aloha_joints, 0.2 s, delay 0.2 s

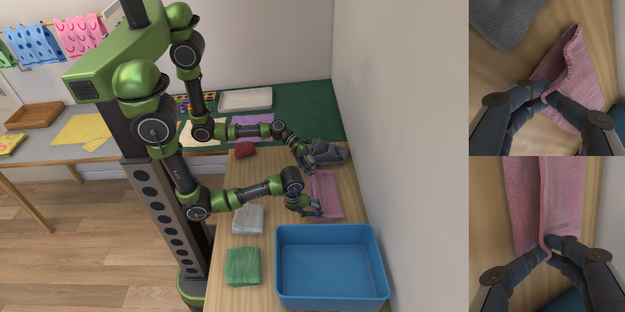R joints -10 -3 104 3 -102 3, 525 -133 41, 62 13 -77, 77 8 64, 0, tips 0 -6 146, 12 6 147, -12 5 147. L joints 1 -10 99 71 -46 104, 525 94 40, 40 -41 -82, 60 -56 58, 0, tips 0 5 145, 12 -6 147, -12 -4 147. Torso joints 662. Base. Camera 446 -897 1062, -18 73 -66, 98 9 -17
[0.013, -0.182, 1.728, 1.234, -0.805, 1.811, 0.00, 0.000, 0.005, 0.145, 0.012, -0.006, 0.147, -0.012, -0.004, 0.147, -0.181, -0.044, 1.814, 0.045, -1.774, 0.045, 0.00, 0.000, -0.006, 0.146, 0.012, 0.006, 0.147, -0.012, 0.005, 0.147, 0.662, 0.000, 0.000, 0.000]

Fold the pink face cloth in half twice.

[0.012, -0.203, 1.727, 1.254, -0.798, 1.784, 0.00, 0.000, -0.011, 0.136, 0.012, 0.010, 0.141, -0.012, 0.009, 0.141, -0.184, -0.060, 1.816, 0.041, -1.784, 0.039, 0.00, 0.000, 0.013, 0.136, 0.012, -0.009, 0.140, -0.012, -0.009, 0.140, 0.662, 0.000, 0.000, 0.000]
